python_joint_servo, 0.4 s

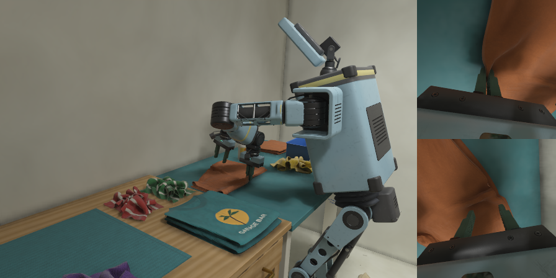R joints 93 -3 -88 57 -117 77 -20, 586 48 875, 24 0 -97, 96 -12 24, 53. L joints 104 21 -118 111 68 -65 8, 390 71 821, 10 0 -99, 99 1 10, 5. Torso joints 466. Base. Camera -386 1381 1381, 60 -76 -24, -78 -62 2
right.servo_j([1.629, -0.054, -1.539, 0.994, -2.037, 1.343, -0.353])
right.gripper.move(0.053)
left.servo_j([1.823, 0.364, -2.052, 1.933, 1.193, -1.141, 0.133])
left.gripper.move(0.005)
torso.move(0.466)
base.move(0.000, 0.000, 0.000)

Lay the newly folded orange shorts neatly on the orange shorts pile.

right.servo_j([1.613, -0.098, -1.520, 0.919, -1.956, 1.393, -0.445])
left.servo_j([1.809, 0.370, -2.060, 2.020, 1.141, -1.170, 0.223])
left.gripper.move(0.004)
